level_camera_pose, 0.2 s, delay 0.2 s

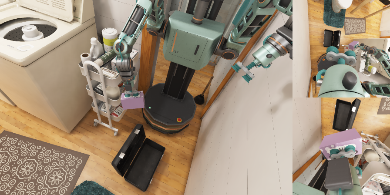R -22 664 553, 22 95 -24, -98 21 -3, 0. L 332 307 370, -51 85 -13, -75 -37 54, 40. Camera 1493, 7 77 63, 100 -9 0
R495666388522595476402521497000 L583577342449585487425463554040

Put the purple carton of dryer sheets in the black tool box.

R510676370525588459404528501000
